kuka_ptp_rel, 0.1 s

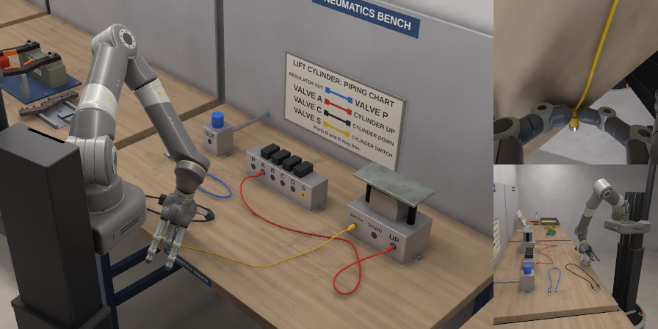R joints -34 66 -39 132 -71 -60 -91, 354 22 6, -16 24 -96, -92 -38 5, 5, tips 0 -16 158, 30 112 168, 0 12 161, -30 112 167. Torso joints 874. Base. Camera -958 -1121 1401, 70 46 -54, 55 -84 0

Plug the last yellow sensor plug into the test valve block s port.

GRIP(0.0)
SET_thumb({thumb_x 0.0, thumb_y 1.3, thumb_z -1.8})
SET_index({index_x 0.0, index_y 1.2, index_z -0.5})
SET_middle({middle_x 0.0, middle_y -2.0, middle_z -2.6})
SET_ring({ring_x 0.0, ring_y -2.3, ring_z 1.8})
